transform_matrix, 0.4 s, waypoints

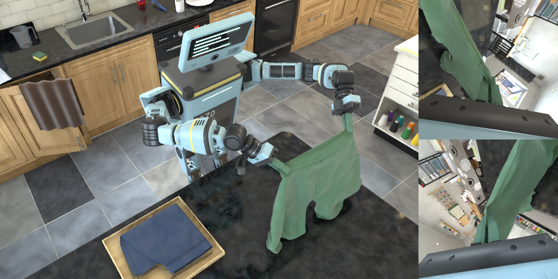R 666 -128 1334, 68 50 -53, -61 0 -79, 3. L 670 199 1337, 68 -52 -52, 60 -1 80, 3. Base. Camera 1164 -764 2229, -60 40 -69, 59 81 -4
right matrix: 0.399 -0.611 0.684 0.666 -0.865 -0.002 0.503 -0.128 -0.306 -0.792 -0.529 1.334; gripper: 0.003
left matrix: 0.417 0.604 0.679 0.670 0.855 -0.008 -0.518 0.199 -0.308 0.797 -0.520 1.337; gripper: 0.003
base: 0.000 0.000 0.000

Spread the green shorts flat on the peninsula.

right matrix: 0.397 -0.620 0.677 0.626 -0.863 -0.002 0.505 -0.130 -0.311 -0.785 -0.536 1.288
left matrix: 0.414 0.607 0.678 0.630 0.856 -0.005 -0.518 0.201 -0.311 0.795 -0.522 1.291; gripper: 0.000
